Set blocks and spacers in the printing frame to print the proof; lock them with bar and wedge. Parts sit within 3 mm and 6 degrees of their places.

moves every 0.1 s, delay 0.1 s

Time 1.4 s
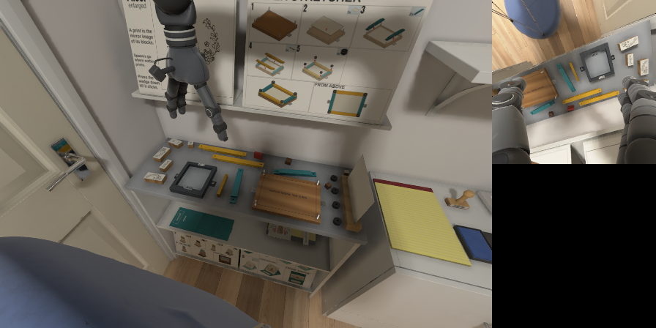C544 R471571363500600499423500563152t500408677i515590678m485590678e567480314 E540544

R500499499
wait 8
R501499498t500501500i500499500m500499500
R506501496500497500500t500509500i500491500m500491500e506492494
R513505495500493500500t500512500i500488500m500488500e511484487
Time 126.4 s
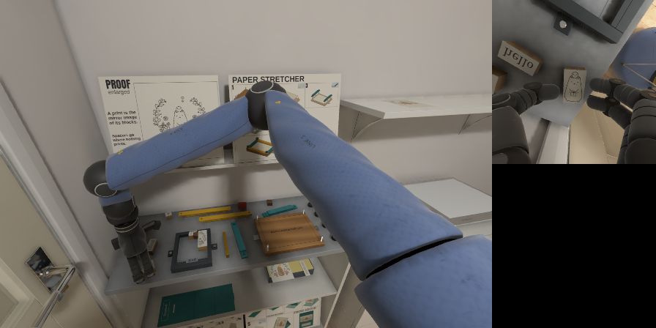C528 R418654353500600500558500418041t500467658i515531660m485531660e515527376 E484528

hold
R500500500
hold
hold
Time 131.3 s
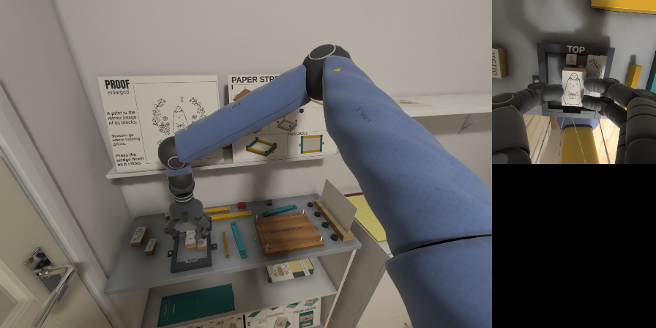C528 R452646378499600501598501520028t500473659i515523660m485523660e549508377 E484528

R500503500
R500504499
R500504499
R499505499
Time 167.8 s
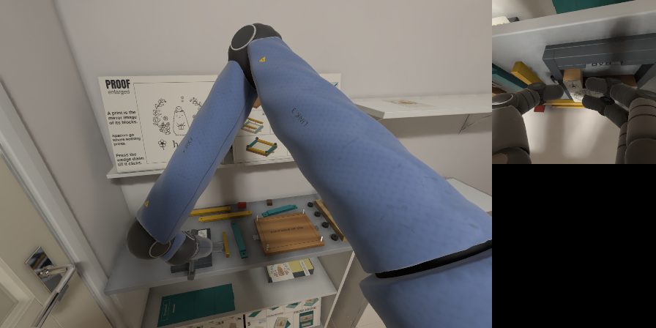C528 R464653373502577563400501502030t500473659i515526661m485524660e508500364 E484528

R498483497500498499500
R495480495498494495500e509483494
R492481495497489491500
R487486497495483486500
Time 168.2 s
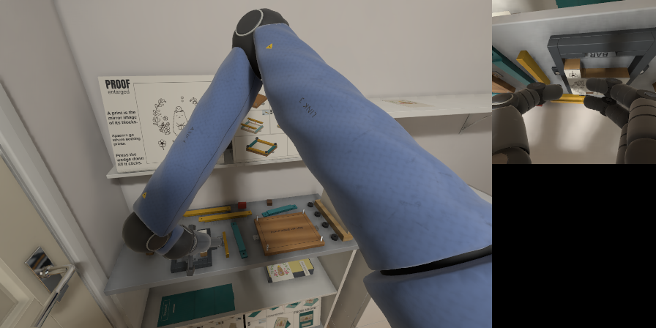C528 R463646372502578562400506496032t500472659i515526660m485526660e510495362 E484528

R485491499493478483500
R483494501493476483500
R483495501493475483500e510495501
R483496500492474484500e508495499
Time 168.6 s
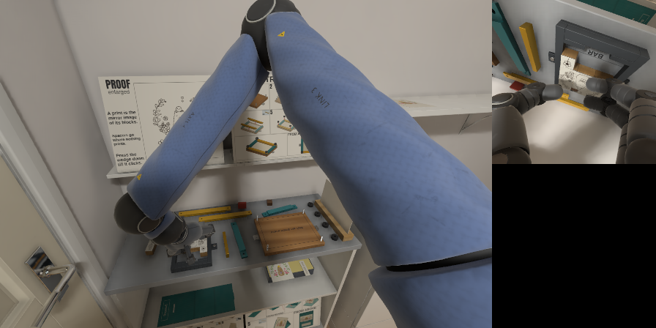C528 R456643371502583555411527463032t500472659i515526660m485526660e514490361 E484528

R483496500493474484500
R483496501493473485500
R483497501493473486500
R484497502493473487500e505499501
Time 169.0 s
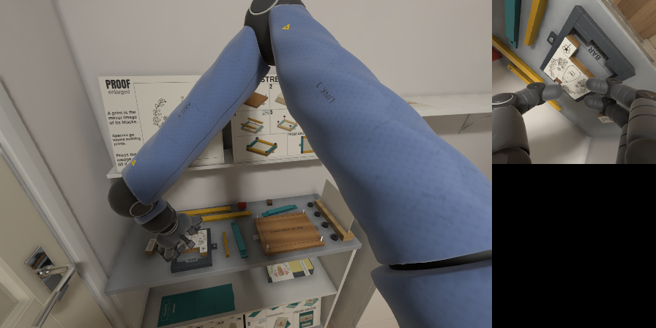C528 R449642372502588547441539429032t500472659i515526660m485526660e516488360 E484528

R483497501493472487500e502498499
R482497501493472488500e501498499
R483497501493472488500e499499499
R484497501493471489500e499499499
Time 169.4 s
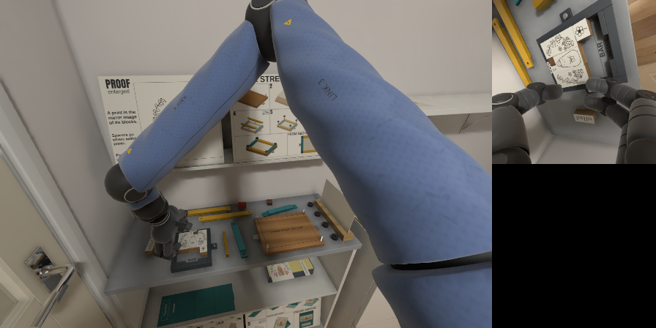C528 R442641373502592538483538409032t500472659i515526660m485526660e516486359 E484528

R483497501493471490500e498499499
R483497502493471491500e496500499
R483498501493471491500e495500498
R483498501493470492500e494500498
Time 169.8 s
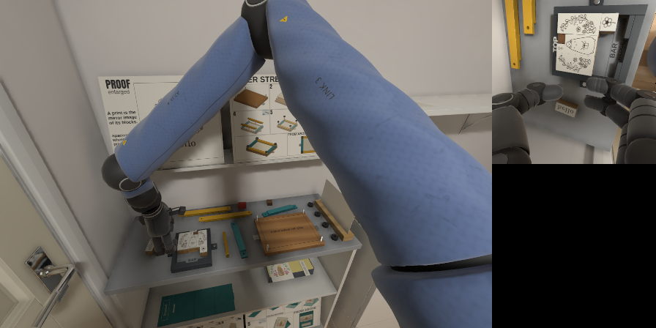C528 R435641373501596528529527408032t500472659i515526660m485526660e515485357 E484528

R483497501494470493500e494500497
R483497501494470494500e493500497
R483498501493470494500
R483498502493470495500e498511507
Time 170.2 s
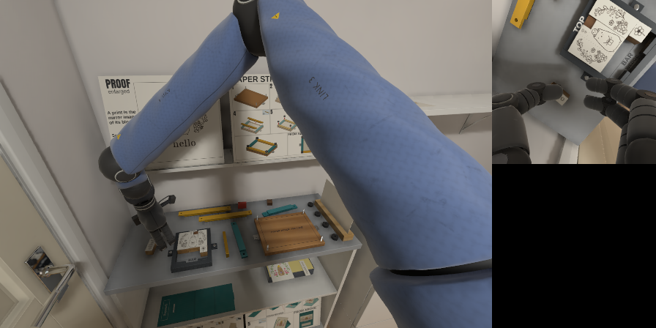C528 R428640374501598519569513428032t500472659i515526660m485526660e511484355 E484528

R483499502494470496500e500516511
R484500502494470497500e495511505
R483500501494470497500e491509502
R483501501494470498500e494516508
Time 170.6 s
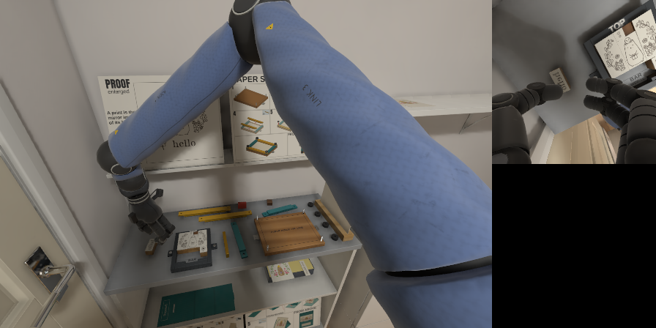C528 R421641375501600510594503465032t500472659i515526660m485526660e509487357 E484528

R484503502494472499500e494517508
R487505503495477499500e492514505
R490507503496483500500e494516507
R494509503498490500500e498519510
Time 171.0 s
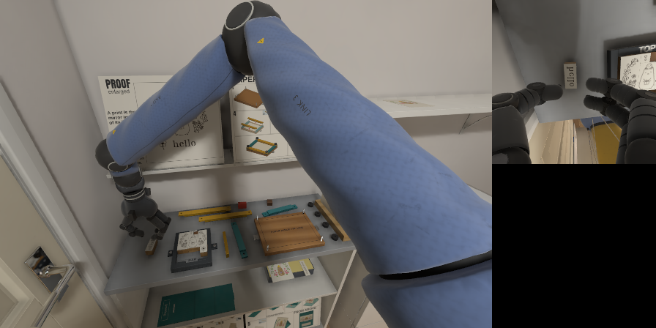C528 R415643376501600501600499503032t500472659i515526660m485526660e506493358 E484528

R497510502500496500500e500519510
hold
R500500500
R500499499500500500500
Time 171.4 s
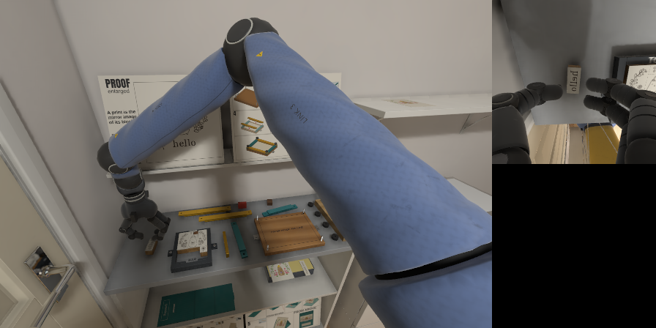C528 R414646377500600500600500509032t500472659i515526660m485526660e506498361 E484528

hold
R499501499
R499505500
R500510499
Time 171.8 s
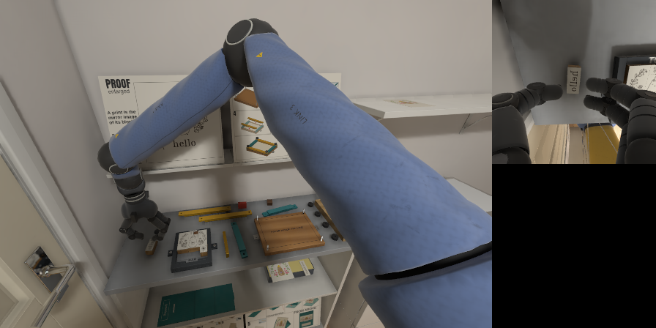C528 R414646377500600500600500509032t500472659i515526660m485526660e506498362 E484528

R500514499
R500515499
R499512499
R499509499
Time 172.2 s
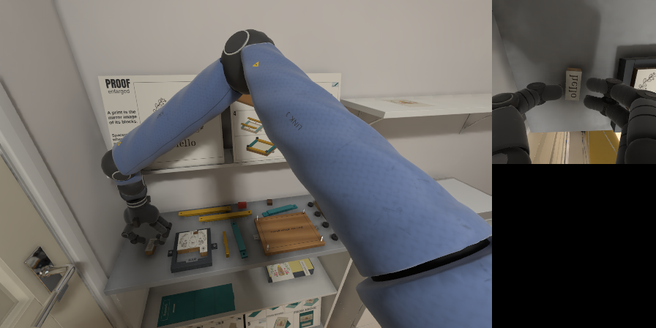C528 R414653377501600500600500509032t500472659i515526660m485526660e505502363 E484528

R500506499
R500504498
hold
hold
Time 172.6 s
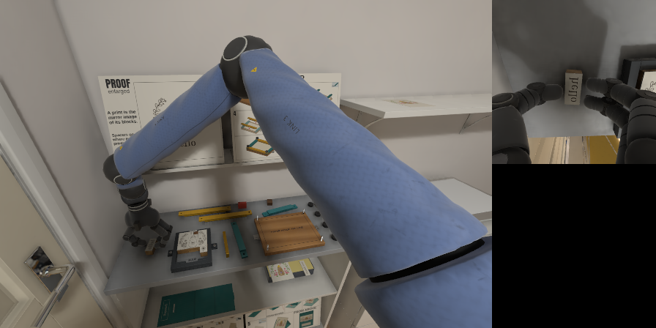C528 R414656377500600500600500509032t500472659i515526660m485526660e504505364 E484528

hold
Rt500506500i500495500m500495500
hold
R499499499m500495500
R499499499500499500500t500503500i500496500m500495500
Rt500502500i500496500m500495500
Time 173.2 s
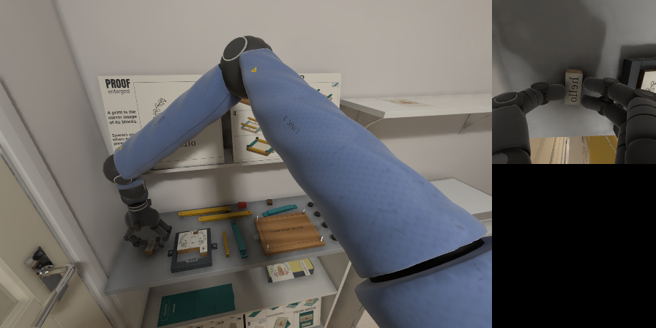C528 R414656377500600500600500509022t500477659i515522660m485522660e504505364 E484528

Rt500502500i500496500m500495500
Rt500498500i500496501m500499500
Rt500500499i500499500
Rt500503498i500499499m500498499
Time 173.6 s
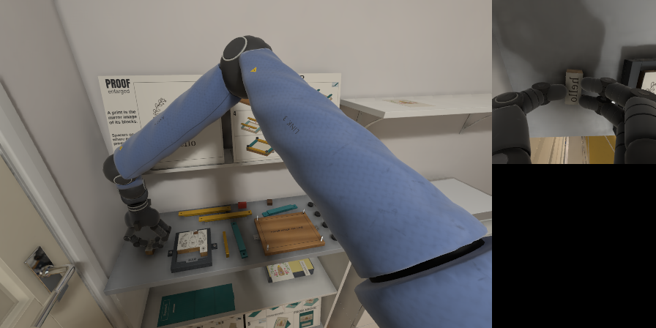C528 R414655377500600500600500510018t500478659i515518660m485518660e504505364 E484528

Rt500505497i500499498m500497498
Ri500498498
Rt500506497i500497498m500495498
hold
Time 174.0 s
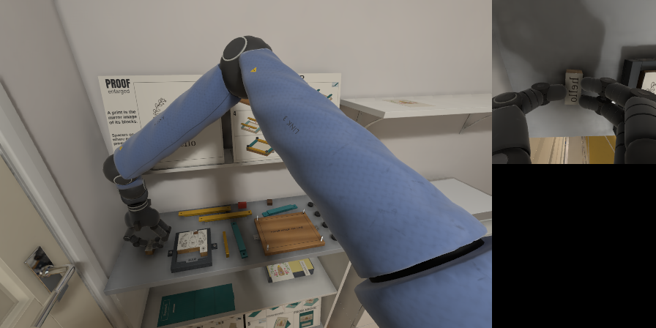C528 R414656377500600500600500510018t500478658i515519660m485519660e504505364 E484528

hold
Rt500505498
hold
hold
hold
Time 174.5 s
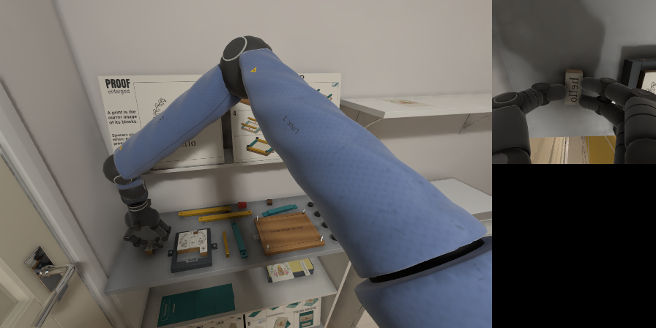C528 R414656377500600500600500510018t500478659i515519660m485518660e504505364 E484528

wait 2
R499496499
R499492499
R500488499
R501485499500502500500
R505481498500506500500
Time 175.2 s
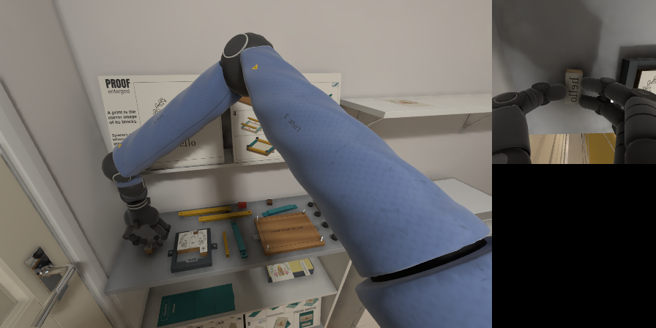C528 R414653377500600500600500510018t500478659i515519660m485518660e504503363 E484528

R511478496500512500500
R520479494500520500500e524490505
R527482493500527500500e531494509
R530488492500531500500e533500512
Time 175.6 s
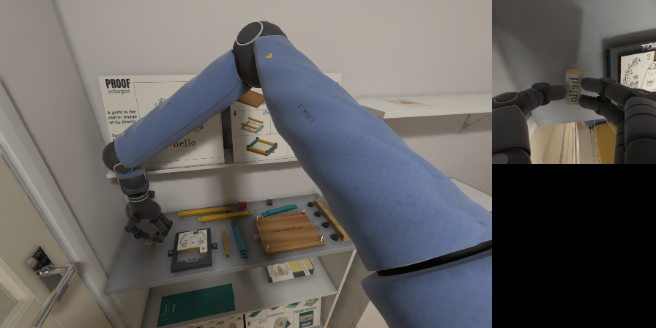C528 R419645376500600500600500492018t500478659i515519660m485518660e512498364 E484528

R530494492499533500500e532504512
R530497492499533500500e530507512
R530497491499532499500
R530497491500532499500
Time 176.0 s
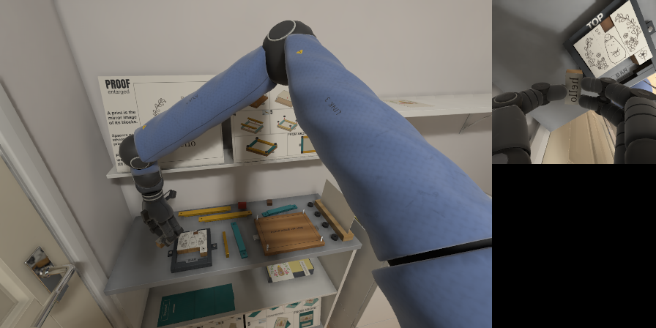C528 R432642373499600500584501446018t500478659i515519660m485518660e527498369 E484528

R530498491500532499500
R530500492500532500500e529509508
R528502492499530500500e528509507
R524504493499526499500
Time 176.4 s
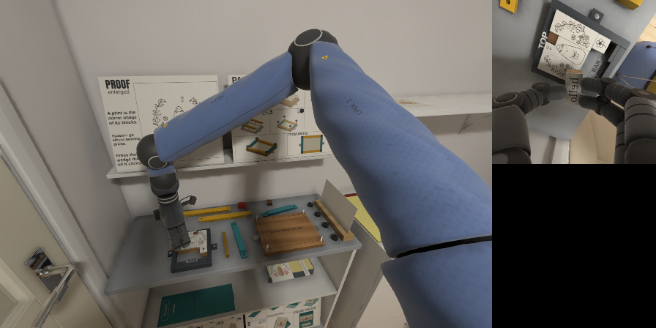C528 R445641370500600501550501413018t500478659i515519660m485518660e540501373 E484528

R518506495500520499500
R510509496500512499500
R505511498500506499500
R502507498
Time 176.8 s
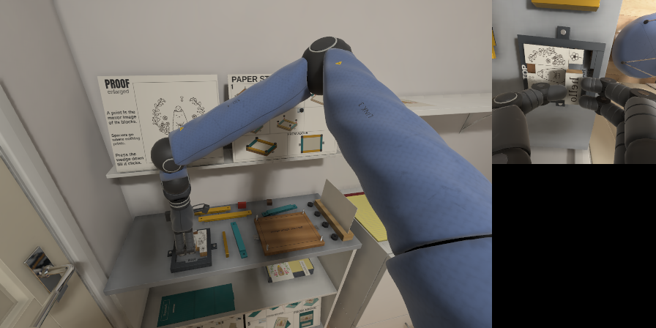C528 R453644368500600500522500402018t500478659i515519660m485518660e547505375 E484528

R500502499500500500500
hold
hold
hold
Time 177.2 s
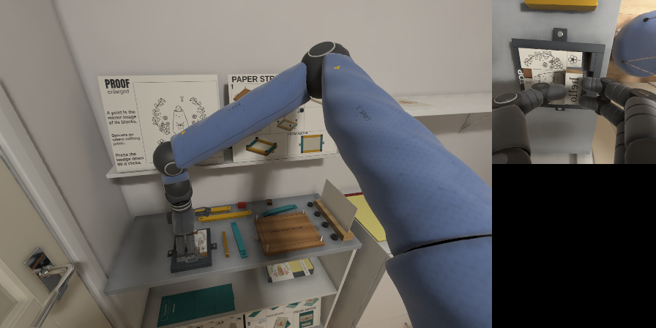C528 R454646368500600500520500402018t500478659i515519660m485518660e548506376 E484528

R499500499
R500501499
R500503499
R500504499
R499504498
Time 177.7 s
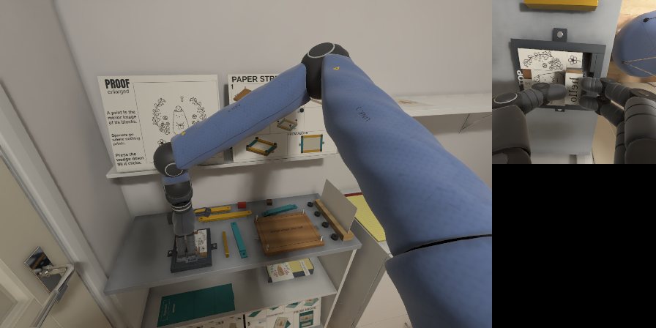C528 R454647368500600500520500402018t500478659i515519660m485518660e548507377 E484528

R499504498
R499504499
R500504499
R500503500
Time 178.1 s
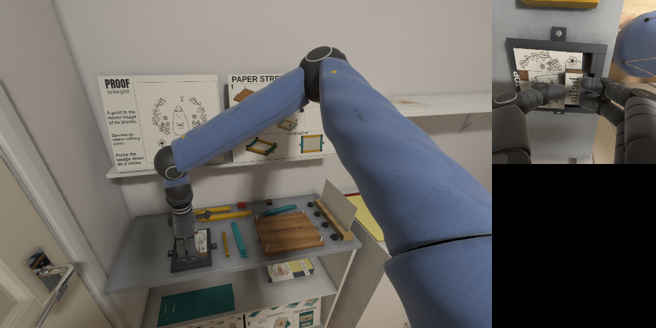C528 R454650368501600500520500402018t500478659i515519660m485518660e547509377 E484528

R501502500
R501502500501500500500
R501502500
R500502500
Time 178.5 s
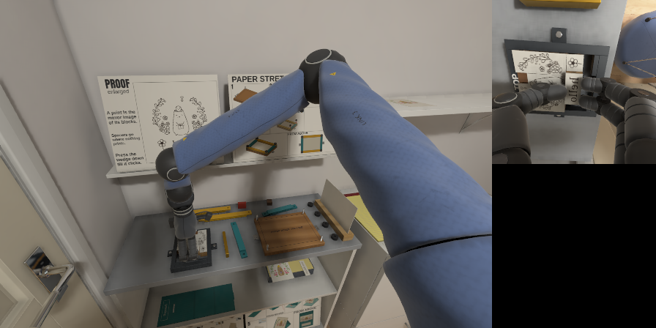C528 R454651368500600500520500402018t500478659i515519660m485518660e547510378 E484528

R500502499e500501501
R500502499
R500502499
hold
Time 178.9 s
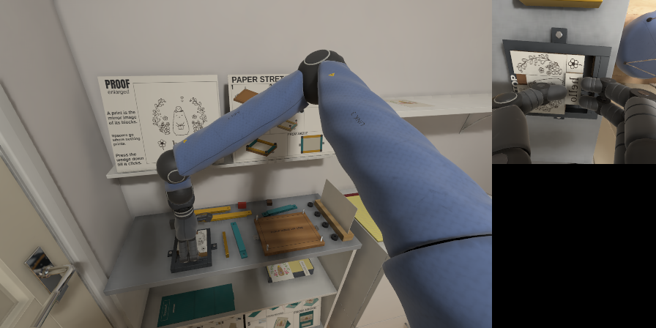C528 R455653368500600501520501402018t500478659i515519660m485518660e547510378 E484528

hold
R500499499
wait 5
Rt500503499i500498500m500497499
R500498499t500501500i500499500m500499500
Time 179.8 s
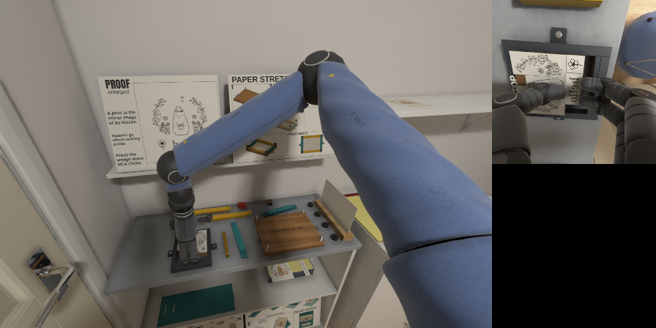C528 R455653368500600501520501402018t500478659i515519660m485518660e547510378 E484528

Rt500498500i500501500m500501500
Rt500497500i500503500m500503500
Rt500496500i500504500m500504500
Rt500498500i500504500m500505500
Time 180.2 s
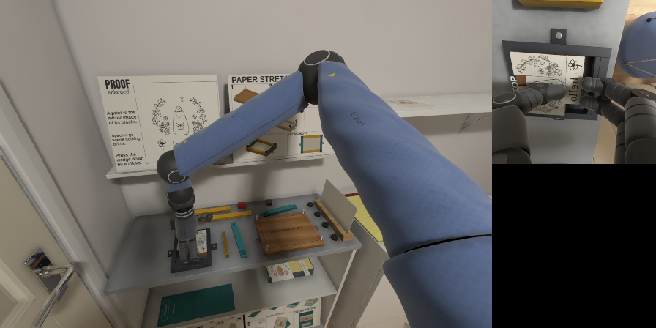C528 R455653368500600501520501402022t500476659i515520660m485520660e547510378 E484528

Rm500503500
hold
R499497499t500498500i500503500m500503500
R499491499t500495499i500506500m500506499
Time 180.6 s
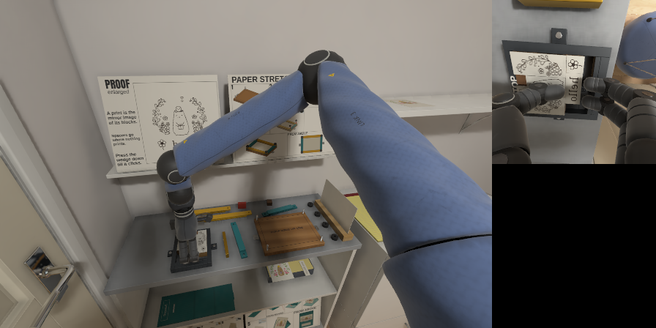C528 R455653368501600501520501402026t500475659i515523660m485524660e547510378 E484528

R502484501501501500500t500495500m500505500
R510479509503507501500
R521478518505513501500
R532483528508520502500e537491497
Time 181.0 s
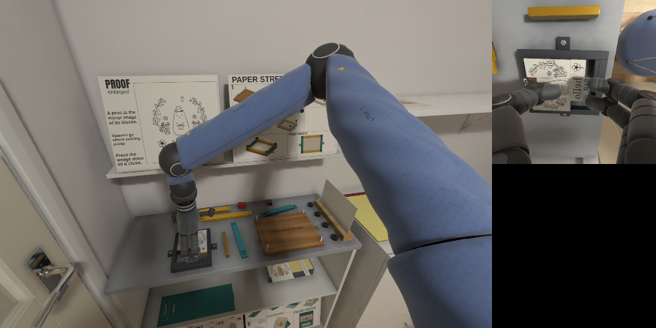C528 R458646371500600504513504401037t500470659i515529660m485529660e551507377 E484528

R540490536510525504500e542496497
R543495539511527505500e545501498
R544497539511527506500e545505498
R543497539511527507500e545507497
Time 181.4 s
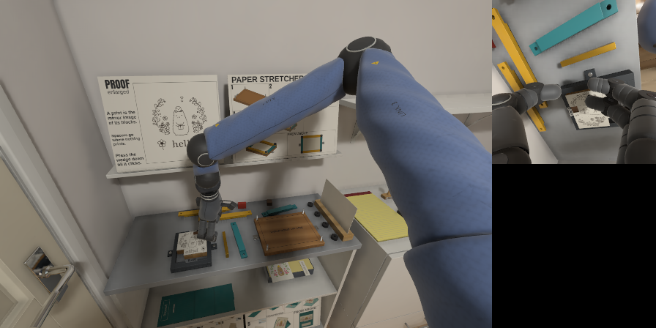C528 R474643387497598518476517404037t500469659i515529660m485529660e568504375 E484528

R544497539511527508500e545508495
R544497539511526509500
R544497539511526510500
R544498539511526511500e546517493
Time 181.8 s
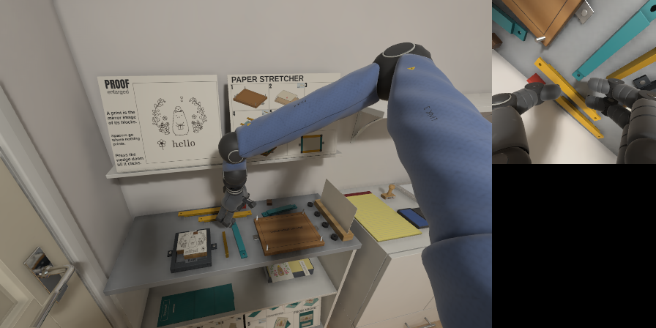C528 R493642405495594534439524425037t500469659i515529660m485529660e588507373 E484528

R543498539511525512500e545517491
R543497539511524513500e547520489
R544498539511524514500e550522487
R543499539511523516500e549525485
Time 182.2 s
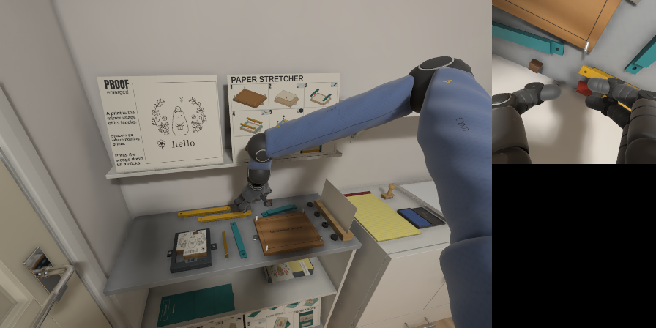C528 R512641423494587549412519457037t500469659i515529660m485529660e608514369 E484528

R541502537511521516500e547530485
R533507530509517513500e543541488
R523512522506512510500e533542492
R512514513504506505500
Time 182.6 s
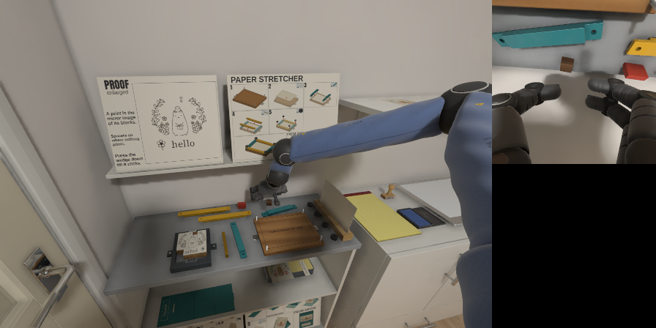C528 R527644438493579561401503486037t500469659i515529660m485529660e627526363 E484528

R503512505
R498506500501500500500
hold
hold
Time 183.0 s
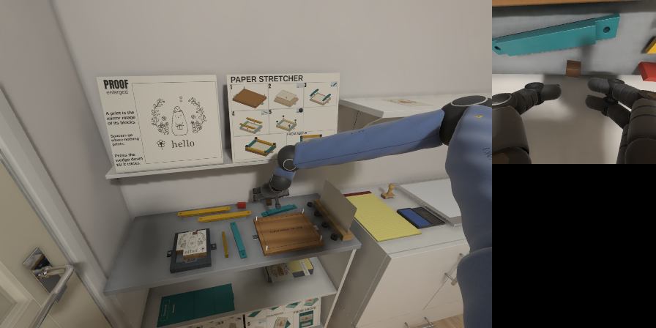C528 R529648441493577563401500490037t500469659i515529660m485529660e631533363 E484528

R500499499
R500500500
R499503502
R499506505501500500500
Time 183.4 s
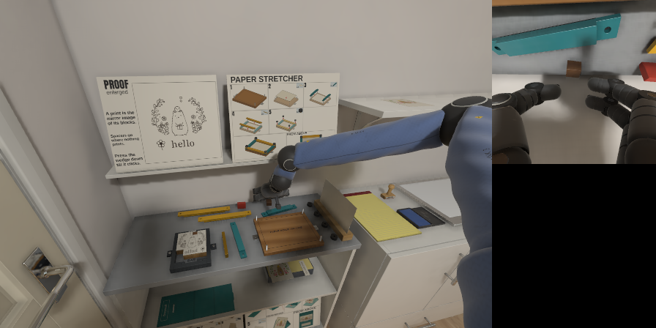C528 R530649442493577563401500489037t500469659i515529660m485529660e631533363 E484528

R499509507
R499511507
R499511505
R499509502e503515501
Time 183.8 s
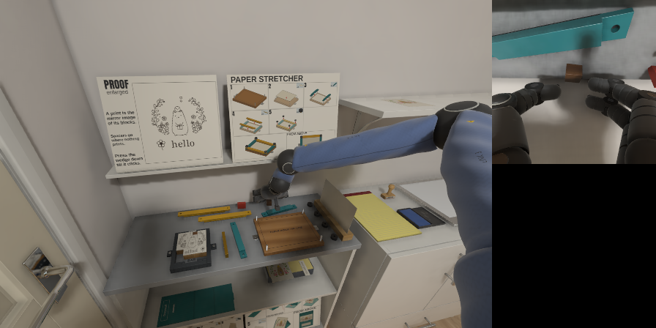C528 R529654445493577564401500490037t500469659i515529660m485529660e630536364 E484528

R499506500e505517500
R500504498500501500500e504515500
R499501499e503509499
hold
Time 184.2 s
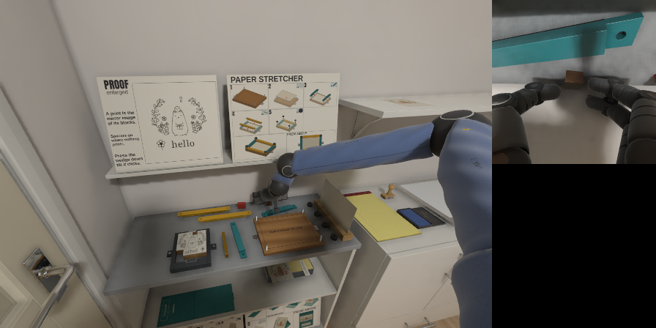C528 R529657445494577564400500490037t500469659i515529660m485529660e631541365 E484528

hold
hold
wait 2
R499498498500500500500t500507500i500495500m500495500
R499497498
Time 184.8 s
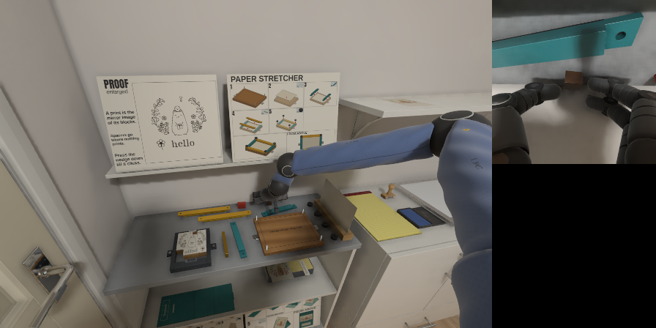C528 R529657445494577564400500490037t500470659i515529660m485529660e631542365 E484528

Ri500495500m500495500
Rt500503500i500495500m500495500
Ri500495500m500495500
Rt500502500i500495500m500495500
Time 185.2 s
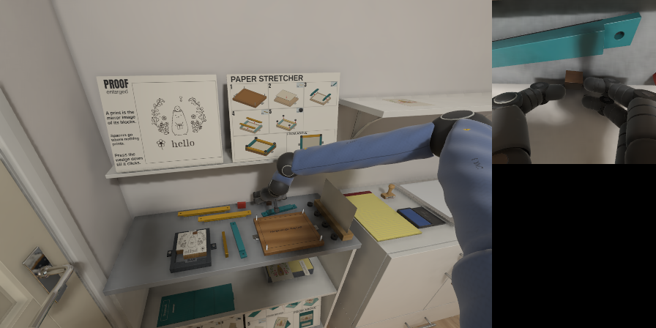C528 R529656445494577564400500490023t500477659i515523660m485522660e631542365 E484528

Rt500503500i500495500m500495500
Rt500499499i500500501m500495500
Ri500501500m500495500
Rm500495500
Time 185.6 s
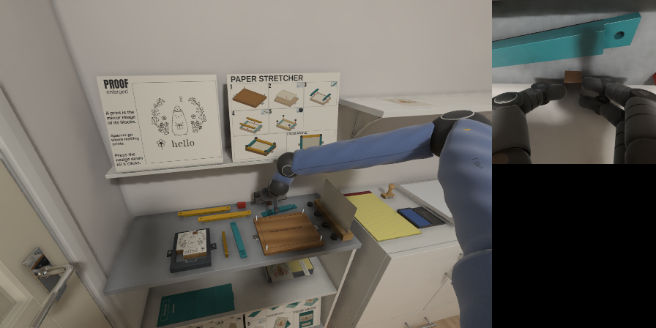C528 R529656445494577564400500490019t500477659i515520661m485516660e631542365 E484528

Rm500495500
Rm500495500
Rm500495500
Rt500502500i500499499m500499499
